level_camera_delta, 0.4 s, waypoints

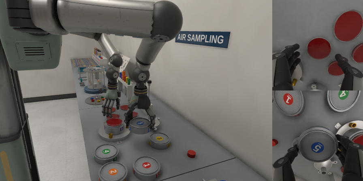R 26 412 735, 2 100 0, -90 2 43, 102, tips 0 -60 146, 23 56 147, 0 59 147, -23 54 147. L -137 475 1005, -1 100 -1, 44 2 90, 101, tips 0 60 145, 23 -58 147, 0 -58 147, -23 -58 147. Base. Camera 527, 1 32 95, 100 -2 0

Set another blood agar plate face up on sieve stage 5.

R407495569500500500485t500522501i500490500m500484501r500490501 L500509505500500500501t500500500i500500500m500500500r500500500 B500500500
